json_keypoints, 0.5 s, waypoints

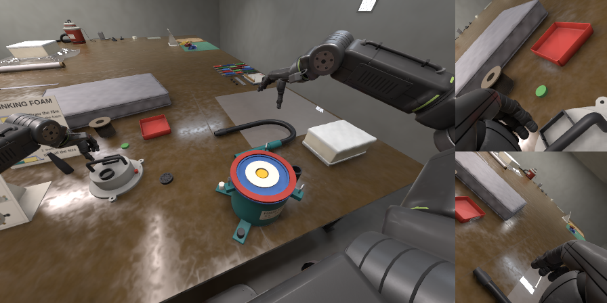R 552 -347 349, 25 6 -97, 95 20 25, 81, tips 13 -10 103, 18 89 104, 3 90 105, -11 90 102, -24 88 86. L 699 287 171, -1 1 -100, -100 3 1, 41, tips 13 -13 104, 17 -66 105, 3 -67 105, -10 -67 102, -23 -69 92. Base. Head -21 43. Camera 136 -33 568, 68 -26 -69, -36 -93 0
{"right": {"points": [522.4, -354.3, 465.4, 504.5, -357.5, 336.6, 599.7, -337.5, 362.1], "thumb": [12.6, -10.3, 103.3], "index": [17.7, 89.0, 104.3], "middle": [3.3, 89.5, 105.2], "ring": [-10.5, 89.9, 102.2], "little": [-23.7, 87.9, 85.7]}, "left": {"points": [699.5, 285.9, 291.5, 668.4, 287.5, 171.6, 729.5, 285.6, 171.3], "thumb": [12.7, -12.5, 104.3], "index": [17.3, -65.8, 105.3], "middle": [3.1, -66.7, 105.4], "ring": [-10.4, -66.8, 102.4], "little": [-23.5, -68.6, 91.6]}, "base": [0.0, 0.0, 0.000], "head": [-0.372, 0.750]}

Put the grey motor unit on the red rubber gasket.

{"right": {"points": [513.2, -352.0, 470.1, 496.3, -355.4, 341.1, 591.3, -335.3, 367.3], "thumb": [12.5, -10.3, 103.3], "middle": [3.3, 89.5, 105.3], "ring": [-10.6, 89.9, 102.2]}, "left": {"points": [692.0, 288.2, 296.1, 661.6, 289.6, 176.0, 722.8, 287.8, 176.1], "thumb": [12.9, -12.7, 104.4], "middle": [3.1, -66.4, 105.0], "ring": [-10.4, -66.8, 102.3]}, "base": [22.7, -10.0, 0.000], "head": [-0.371, 0.750]}
